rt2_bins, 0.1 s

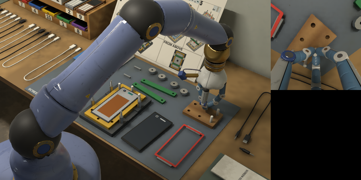R 590 -151 37, 0 0 -100, 98 18 0, 2, tips 0 -10 146, 7 4 146, -8 5 146. Base. Camera -268 -530 865, 60 47 -65, 63 -78 2

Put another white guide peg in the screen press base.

0 128 128 134 128 127 129 255 128 128 128 128 128 128 128 128 128 128 128 128
